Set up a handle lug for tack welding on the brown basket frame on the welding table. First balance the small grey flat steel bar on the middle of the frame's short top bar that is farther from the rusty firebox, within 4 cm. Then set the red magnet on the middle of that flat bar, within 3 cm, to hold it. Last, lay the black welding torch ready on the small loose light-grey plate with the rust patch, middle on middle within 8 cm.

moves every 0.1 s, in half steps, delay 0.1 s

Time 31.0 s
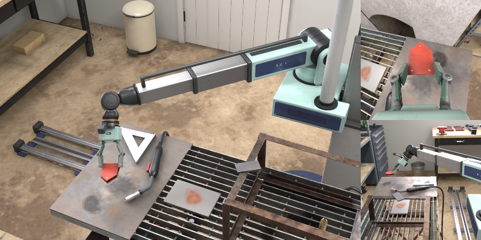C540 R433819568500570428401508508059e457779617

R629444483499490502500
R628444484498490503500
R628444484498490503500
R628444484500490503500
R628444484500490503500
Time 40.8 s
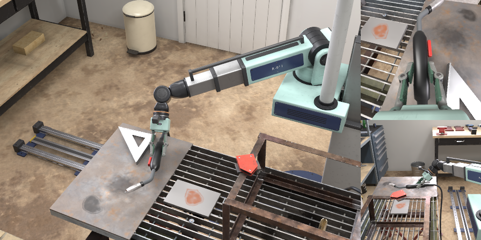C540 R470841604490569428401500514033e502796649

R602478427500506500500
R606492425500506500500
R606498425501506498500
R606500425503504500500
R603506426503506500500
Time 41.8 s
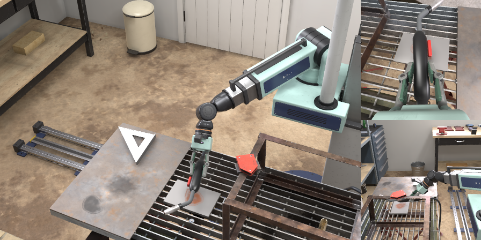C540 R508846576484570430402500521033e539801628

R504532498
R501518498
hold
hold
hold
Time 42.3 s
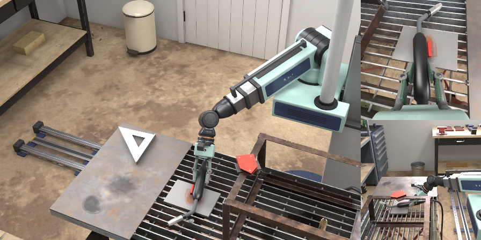C540 R509851576484570430402500521034e539804627

R500498500500500500500
hold
hold
hold
R500502500498500499524
hold
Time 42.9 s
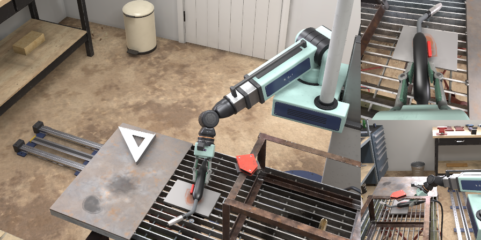C540 R509851576485571431402499521033e539804627

hold
hold
hold
hold
R500498500
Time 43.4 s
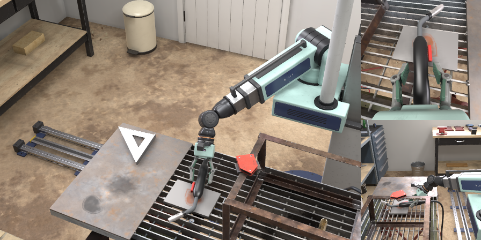C540 R509851576485570430402500521058e539804627

R500486500497500500500
R500468500497500500507
R503438507
R505410518500500500523
R509392533
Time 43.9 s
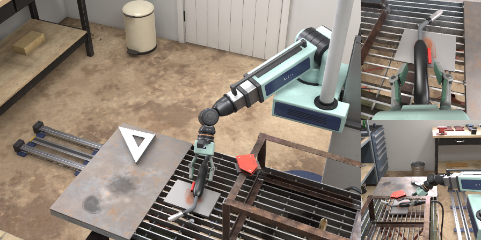C540 R509845576485569430402500521068e539798629

R511386547500500500514
R511396551
R511412547
R508436535
R504458522
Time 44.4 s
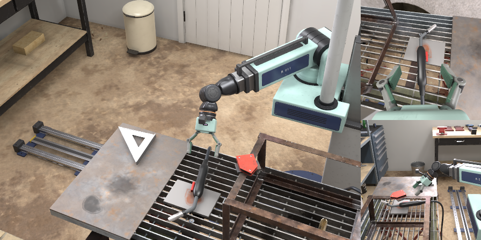C540 R511823586485570430402500521089e543781637

R501476513
R500488507
hold
hold
hold
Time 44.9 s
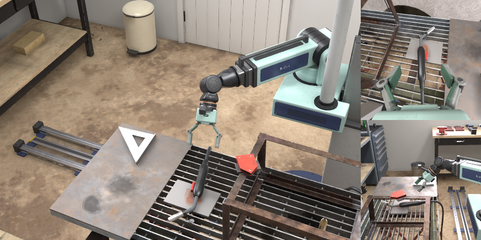C540 R512819588485569430402500521089e543778639

hold
hold
hold
hold
hold
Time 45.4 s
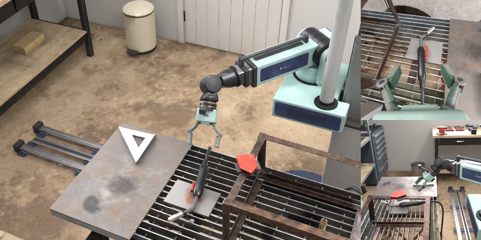C540 R512819588485569430402500521089e543778639

hold
hold
hold
hold
hold
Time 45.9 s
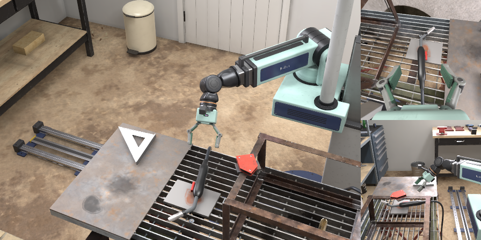C540 R512819588485569430402500521089e543778639

done
